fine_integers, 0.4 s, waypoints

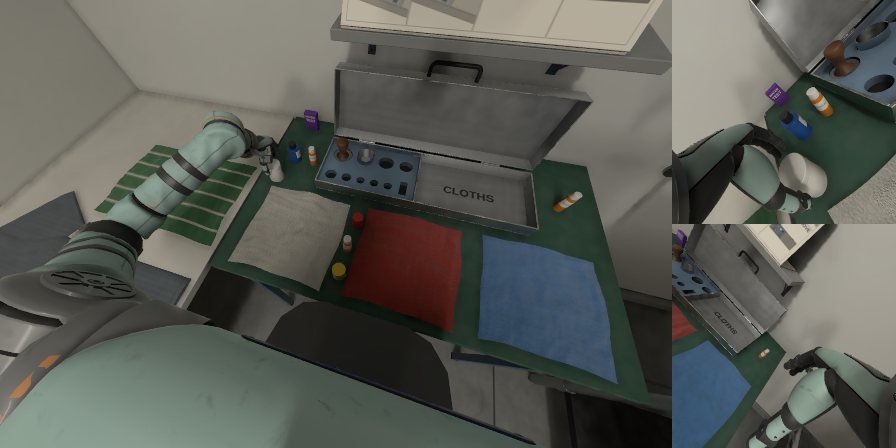R 297 -458 324, 0 0 -100, 100 0 0, 81, tips 13 -10 103, 18 89 104, 3 90 105. L 509 351 62, 0 0 -100, -100 -10 0, 57, tips 12 -4 104, 18 -74 105, 3 -74 105. Base. Head 17 54. Camera 127 21 543, 44 17 -88, 29 -96 -4
29742,-45787,32369,-22185,-22198,6,8060,1259,-1032,10331,1784,8896,10429,338,8961,10529,50907,35129,6235,23272,-21076,72,5717,1232,-436,10439,1826,-7391,10484,317,-7435,10492,0,0,0,2985,9500

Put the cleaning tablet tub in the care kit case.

29741,-45818,32359,-22192,-22205,0,8060,1258,-1031,10331,1784,8896,10429,337,8960,10529,50881,35142,4927,23285,-21074,38,5752,1234,-450,10438,1821,-7371,10483,322,-7403,10494,15,-12,-3,2966,9500
